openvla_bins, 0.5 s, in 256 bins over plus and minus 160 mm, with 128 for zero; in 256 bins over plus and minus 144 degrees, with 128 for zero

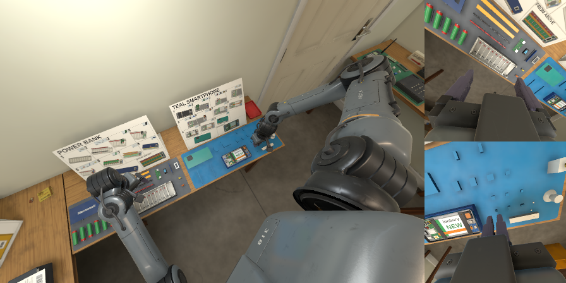R 259 14 917, 0 41 91, 91 -37 17, 10. L -317 204 653, 0 41 91, 62 -72 32, 94. Base. Head -52 66. Camera 901, 0 -41 -91

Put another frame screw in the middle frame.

188 98 162 128 128 128 27 128 128 128 128 128 128 255 128 128 128 128 128
